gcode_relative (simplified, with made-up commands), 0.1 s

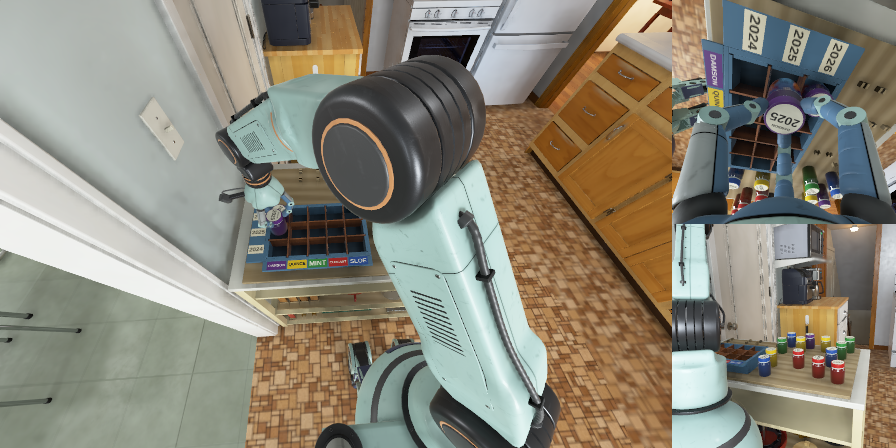R 414 357 151, 0 0 -100, 96 -27 0, 41, tips 0 -28 146, 25 15 146, -24 15 146. Base. Head -4 58. Camera 41 205 684, 53 -4 -85, -7 -100 0

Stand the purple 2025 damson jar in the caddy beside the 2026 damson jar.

G91 G1 X0.0 Y0.4 Z-2.1 A0.0 B0.0 C0.0 S25.9
